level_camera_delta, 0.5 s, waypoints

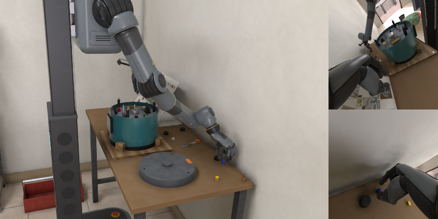R 305 651 1228, 1 100 0, 84 -1 -54, 9, tips 17 29 124, 25 64 125, 6 44 75, -13 40 66. L -136 480 1703, 0 100 0, -52 0 85, 22, tips 17 -28 123, 25 -66 124, 6 -66 124, -13 -41 67. Base. Camera 682, 1 33 94, 100 -5 0

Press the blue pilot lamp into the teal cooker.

R500507500500500500501t500500500i500500500m500500500r500500500 L500500500500500500501t500500500i500500500m500500500r500500500 B500500500
